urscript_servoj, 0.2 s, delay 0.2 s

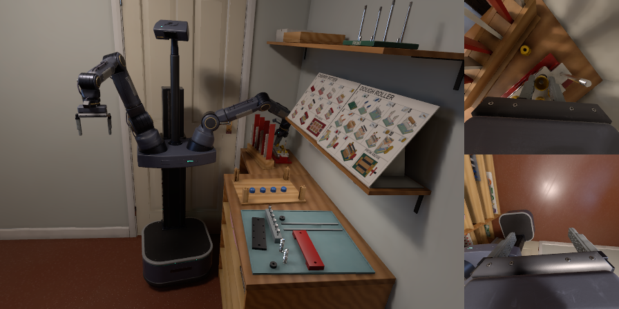R joints -13 1 -31 93 -19 81 -16, 363 -398 350, 0 0 -100, 0 -100 0, 110. L joints 77 47 -43 58 20 70 106, -59 732 98, -25 -17 -95, -55 83 0, 29. Torso joints 575. Base. Camera 1715 -202 772, -88 30 -37, 29 95 7
servoj([-0.2215, 0.0187, -0.5343, 1.6170, -0.3271, 1.4069, -0.2742]) # right
rq_move(0) # right
servoj([1.3460, 0.8280, -0.7493, 1.0046, 0.3476, 1.2209, 1.8495]) # left
rq_move(188) # left
set_torso([0.575])
set_base([0.000, 0.000, 0.0000])

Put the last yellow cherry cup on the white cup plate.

servoj([1.2905, 0.7531, -0.7139, 1.1372, 0.3765, 1.1187, 1.7941]) # left
rq_move(196) # left
